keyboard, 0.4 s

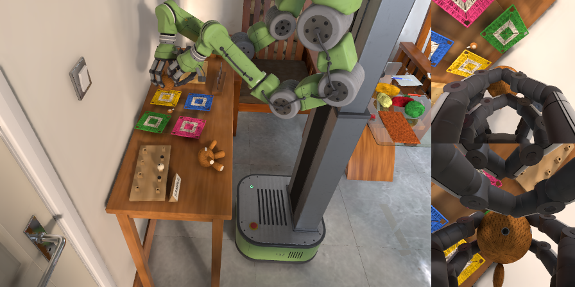R -182 662 1013, -7 92 -39, -67 -34 -66, 43, tips 20 -28 144, 18 30 145, -18 32 145, -18 -30 145. L -137 622 981, -55 80 23, -73 -33 -60, 0, tips 19 3 145, 18 -6 146, -18 0 143, -18 8 146. Base. Camera 1643, 1 70 72, 100 -2 0

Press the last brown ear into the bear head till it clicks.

R> d12 r10 w39 e4 x15 L> d10 r16 s5 thumb 0 25 17 index 0 -35 27 middle 0 -33 25 ring 0 35 26
